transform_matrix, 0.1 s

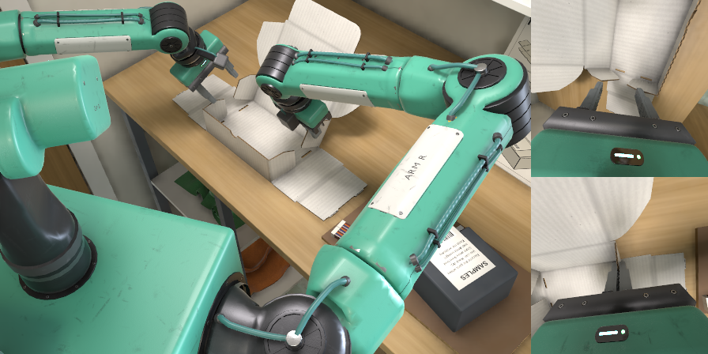R 632 -94 62, 30 -16 -94, -48 -88 -1, 2. L 686 125 92, 36 -21 -91, -79 45 -41, 61. Base. Camera -168 -352 909, 59 28 -76, 33 -94 -9
right matrix: 0.823 -0.479 0.305 0.632 -0.453 -0.878 -0.156 -0.094 0.342 -0.010 -0.940 0.062; gripper: 0.002
left matrix: -0.497 -0.791 0.356 0.686 -0.868 0.451 -0.211 0.125 0.006 -0.414 -0.910 0.092; gripper: 0.061
base: 0.000 0.000 0.000

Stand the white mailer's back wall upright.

right matrix: 0.734 -0.478 0.483 0.619 -0.404 -0.878 -0.255 -0.085 0.546 -0.008 -0.838 0.052; gripper: 0.000
left matrix: -0.496 -0.794 0.351 0.686 -0.868 0.450 -0.210 0.126 0.009 -0.409 -0.912 0.086; gripper: 0.062
